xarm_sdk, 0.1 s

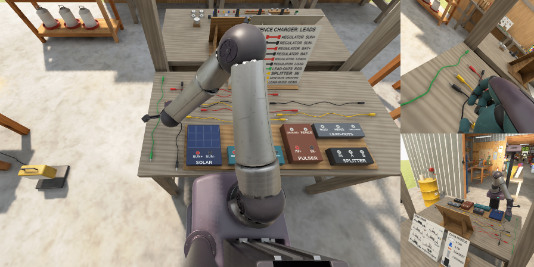R 484 301 935, 12 2 -99, 98 16 13, 13, tips 18 27 107, 17 67 108, 6 44 74, -10 40 66, -21 39 60. Base. Head 0 62. Camera 6 155 1642, 47 0 -88, 0 -100 0
arm.set_servo_cartesian([483.8, 300.9, 935.2, 172.8, -0.1, 99.0])
arm.set_gripper_position(114)
arm.move_thumb(17.7, 27.4, 106.8)
arm.move_index(17.2, 66.9, 107.8)
arm.move_middle(6.2, 43.6, 74.1)
arm.move_ring(-9.8, 40.4, 66.1)
arm.move_little(-21.3, 39.3, 59.7)
base.move(0.0, 0.0, 0.0)
head.move(0.0, 61.9)

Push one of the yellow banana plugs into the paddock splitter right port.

arm.set_servo_cartesian([476.7, 316.0, 907.7, 179.4, 0.1, 90.6])
arm.set_gripper_position(118)
arm.move_thumb(17.7, 26.8, 107.6)
arm.move_index(17.1, 66.9, 107.8)
arm.move_middle(6.2, 43.4, 73.9)
arm.move_ring(-9.9, 40.5, 66.3)
arm.move_little(-21.0, 39.3, 59.8)
base.move(-0.1, -0.2, 0.0)
